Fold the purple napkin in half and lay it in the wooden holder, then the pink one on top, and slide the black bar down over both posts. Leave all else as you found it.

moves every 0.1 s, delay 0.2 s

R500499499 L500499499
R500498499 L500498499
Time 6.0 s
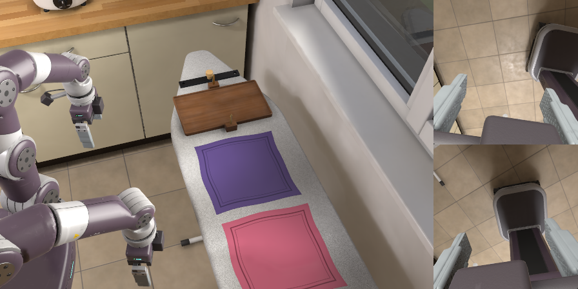C551 R462744363500600500495500400094e416653324 L417739456500600500496500400094e396644402

R499495499e500495500 L499494499e500495500
R499490499e500489500 L499489499e500489500
R499485499e500485500 L499485498e500485500
R500481499e500482500 L500481499e500482500
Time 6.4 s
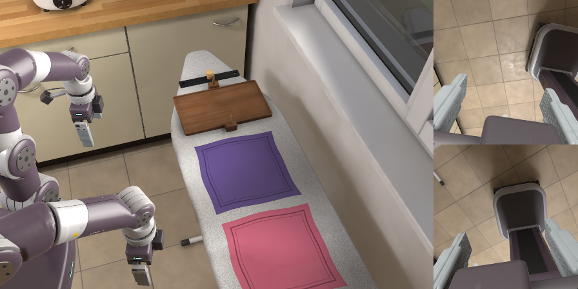C551 R462742363500600500495500400094e416651324 L417736456500600500496500400094e396642402

R500477499e499480499 L500477499e500480499
R499475499e499479499 L499475499e499480498
R499476499e499479499 L499476499e499480498
R499479499e500481500 L499479499e500480500
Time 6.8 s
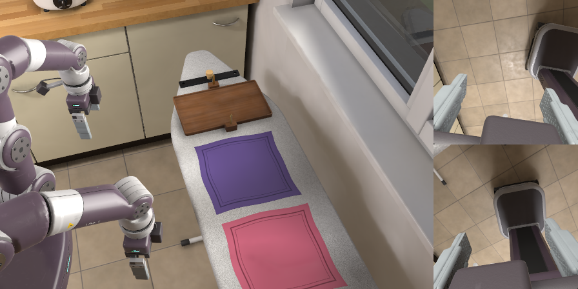C551 R462732363500600500495500400094e415642323 L417726456500600500496500400094e395633401

R500480499e500480500 L500479499e500480500
R500482499e501480500 L500481499e500480500
R500480498e500480500 L500480499e500480500
R500480499e500480500 L499480499e500480500
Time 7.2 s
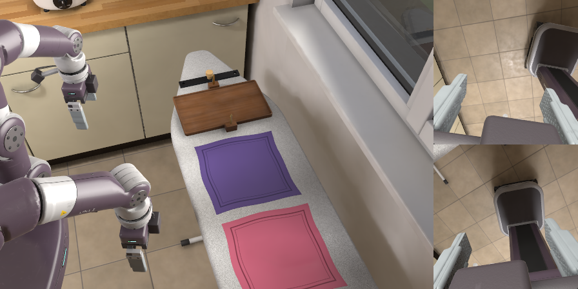C551 R462723363500600500495500400094e415633323 L417717456500600500496500400094e395624401

R499479499e500480500 L499479499e500480500
R499480499e500481500 L500480499e500480500
R500479499e500481500 L500479499e500480500
R500480499e500480500 L499479498e500480500
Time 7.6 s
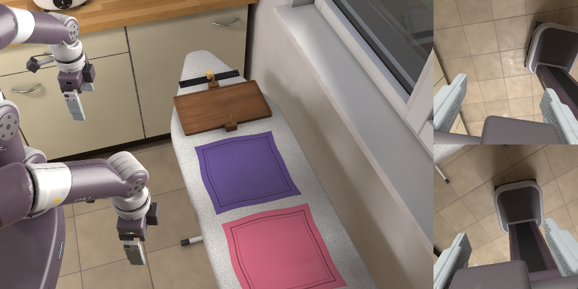C551 R462714363500600500495500400094e415624323 L417709456500600500496500400094e395616401

R499480498e500480500 L499479498e500480500
R499480498e500480500 L500480499e500480500
R499480499e500480500 L500480499e500480500
R500480499e500480500 L499479499e500480500
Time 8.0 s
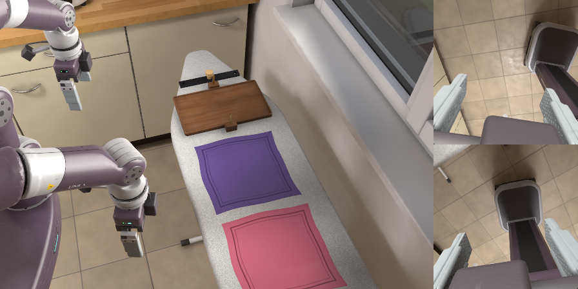C551 R462705362500600500495500400094e415616323 L417700456500600500496500400094e395607401

R500480499e500480500 L499480499e500480500
R499480499e500480500 L500479499e500480500
R499479499e500480500 L500479498e500480500
R500479498e500480500 L499479498e500480500
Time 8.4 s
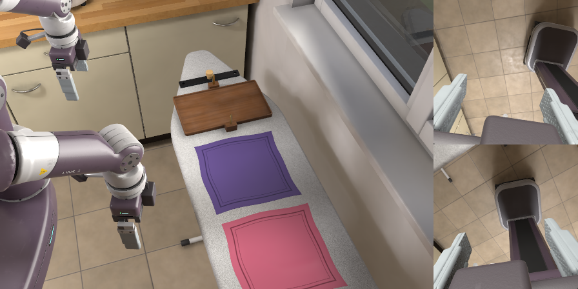C551 R462697363500600500495500400094e415607323 L417691456500600500496500400094e395598401

R500479498e500480500 L499479499e500480500
R499481499e500481500 L500480499e500480501
R499484499e501482501 L500483499e501481502
R500487499e502483502 L499488499e501482503
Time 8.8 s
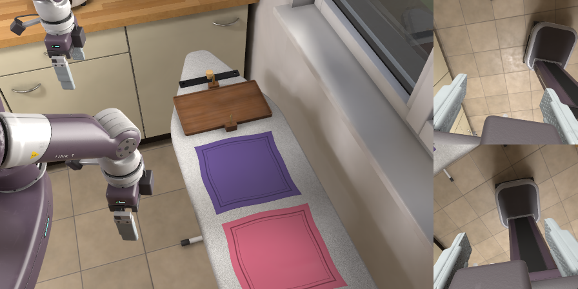C551 R462688363500600500495500400094e415598323 L417682456500600500496500400094e395589401

R500492499e501489501 L499492499e501489502
hold
hold
hold
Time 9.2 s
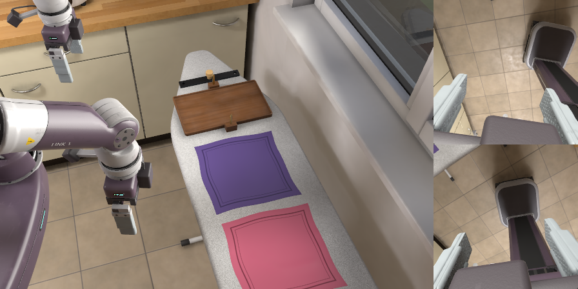C551 R462685363499600500495500400094e416593324 L417679456500600499496499400094e396584403

hold
hold
B500501499
B501508497
B503518493
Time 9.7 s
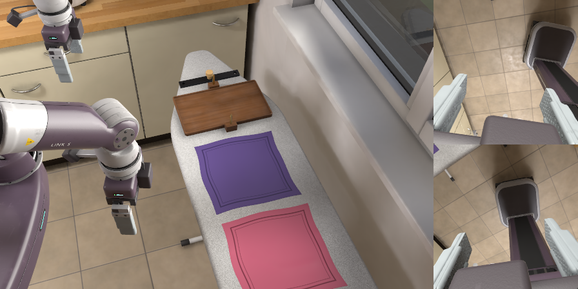C551 R462684363500600500495500400094e416593324 L417679456500600500496500400094e396584402

B504529488
B505539484
L501502505 B507547481
B508553479
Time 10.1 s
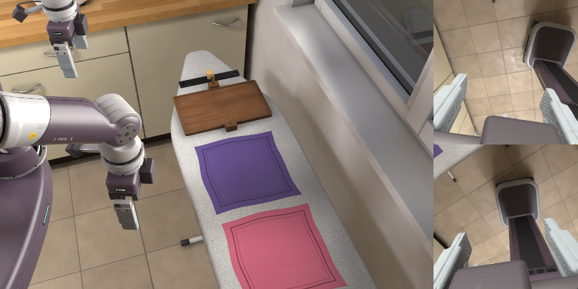C551 R464684368500600501493501400094e417593334 L421678463500600500493500400094e400584414

B508556477
B509557476
B509557477
B508554478
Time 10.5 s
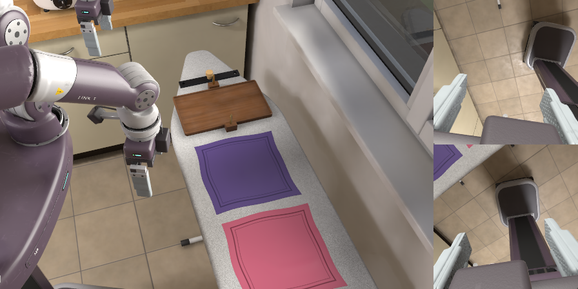C551 R470684388500600500486500401094e421593356 L434679485500600499486500401094e409584436

B507550480
B506542483
B505532487
B503523491
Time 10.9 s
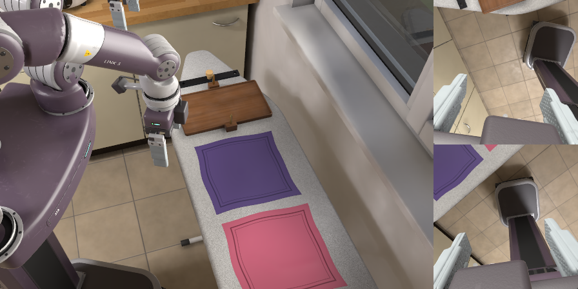C551 R478684405499600500479500402094e426593374 L448679504500600499480499402094e419584455

B501511495
hold
R497499497
hold
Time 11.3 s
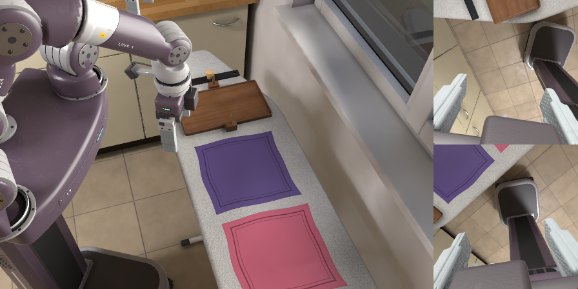C551 R480684410499600500477500403094e427593379 L453679510500600499477499403094e422584460

L500500502
hold
hold
hold
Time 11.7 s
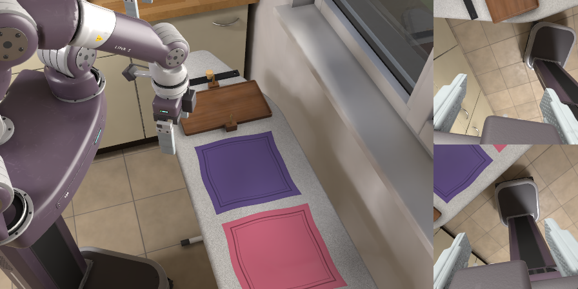C551 R480684409500600500477500403094e428593380 L453678509500600500477500403094e422584461

hold
hold
L501500498500500500497
R500500500 L510507493500498499500
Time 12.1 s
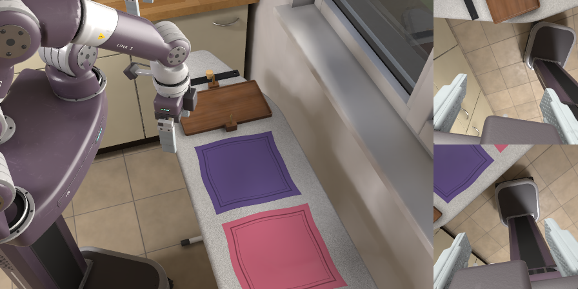C551 R480684409500600500477500403094e428593380 L453679510500600500477500403094e422584460

R500501501 L521515486500497498495
R500503501500499500500 L531522479500495498500
R501505501500498499497 L538527475500494497495
R502507502500498499500 L541529473500494497500
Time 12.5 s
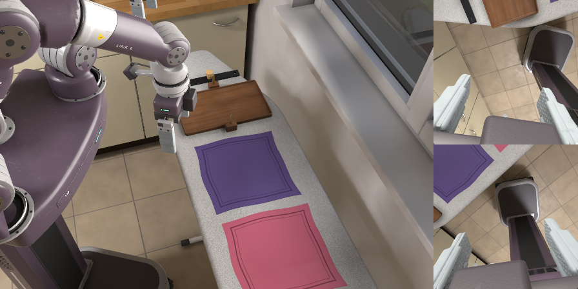C551 R480685410500600500477500403094e428594380 L459683506501600500481500402086e426585463

R502510504500498499497 L541528472500494496496
R503512506501497499500 L541528473500494496500
R502514506501496498497 L540528473500494496495
R503515507500496498500 L540528473500494495500
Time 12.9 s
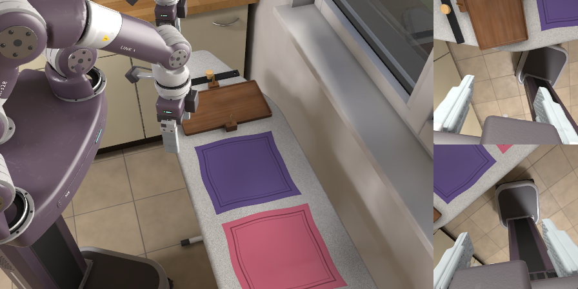C551 R481689412501600500481500402088e431595382 L477697494504600501490501400077e439588468

R503517508500496498496 L540528473500494495495
R504519509500496498500 L540528473499493496500
R504520510500495498496 L539528473499493496495
R504520511501495497500 L540528473500494496500
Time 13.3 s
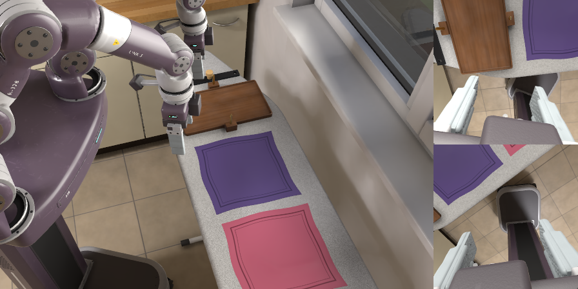C551 R483697416503600500487500401081e434599386 L495710483508600502500502400067e457596468

R504522511501495497494 L539528473500494496496
R505527513501493497500 L539527473499494496500
R507532517501492496491 L539527474499494496495
R509540521500490495500 L539528474500494495500
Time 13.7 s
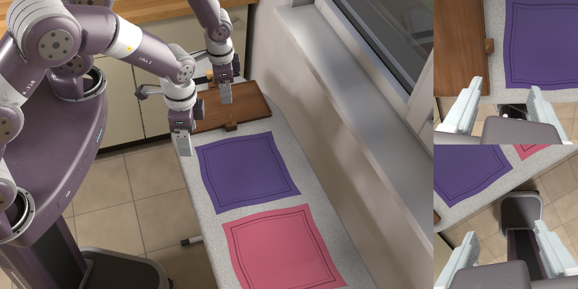C551 R486707421507600500495501400071e439605392 L513723472511599503510502401058e473608463

R511545524500489494489 L538527474500494495495
R512551527501488494500 L539527474500494496500
R512553528501487494495 L537526475500495497500
R509544523501489495500 L530521479499496497500
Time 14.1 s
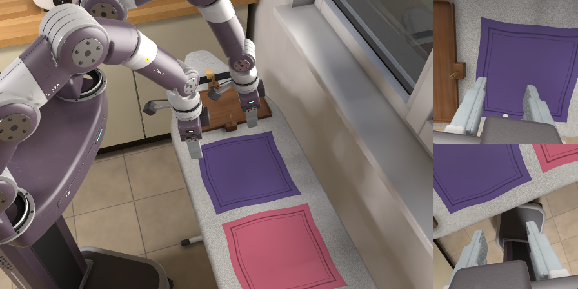C551 R491726431513599502511500401051e447620402 L531735461516599504520501402048e485623456

R506532517502492496500 L521514485499497497500
R502516509501495497500 L510506492500498497500
R499503502 L502500497500499498497
R498499499501500499500 L499499498500500499497
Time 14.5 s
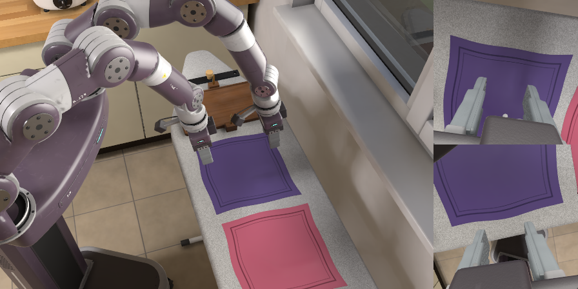C551 R495744440518598504525500403046e451633409 L543744454518598505525500403048e490632452

R499499499 L499499499
hold
hold
hold
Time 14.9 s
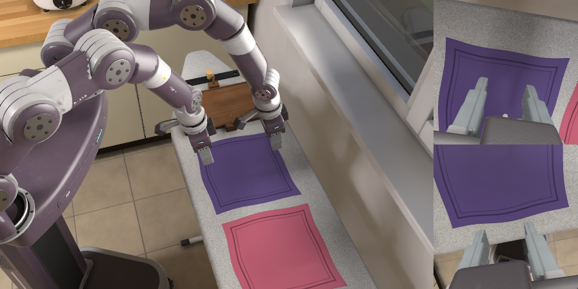C551 R495744440519598505526500403046e451633409 L543744453519598505526500403045e490632451

hold
hold
hold
R498498499 L498498499
L498497499
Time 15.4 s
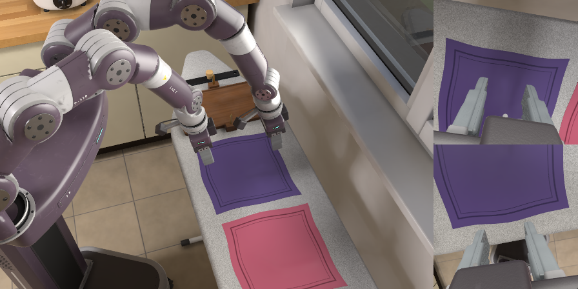C551 R495744440519598505526500403046e451633409 L543744453519598505526500403045e490632452

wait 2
L499499499
hold
R498507499 L501506499
R498521498 L504518499
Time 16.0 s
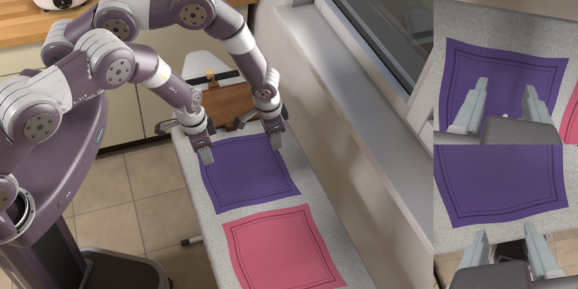C551 R495744440519598505526500403046e451633409 L543744453519598505526500403045e490632451

R499532498 L505529500
R502537499500499500500 L504536501500499500500
R503538500 L503538501
R502535500 L502534500
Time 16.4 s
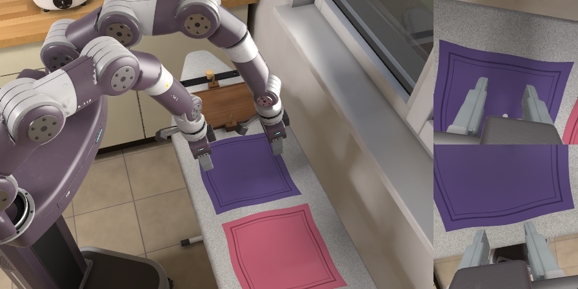C551 R495755440519598505526500403046e453644411 L545754453519598505526500403045e494643451

R501528500 L500527500
R501519500 L500519500
R500511500 L500512500
R499507499 L499507499
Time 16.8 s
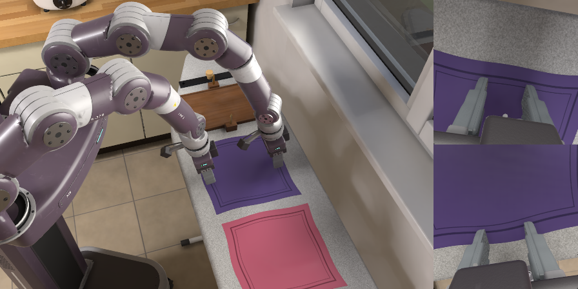C551 R496769440518598505527500404046e455656412 L546768454518598505526500404045e497655452

R499504499 L499504499
hold
R499504499500500500492 L499504499500500500492
hold
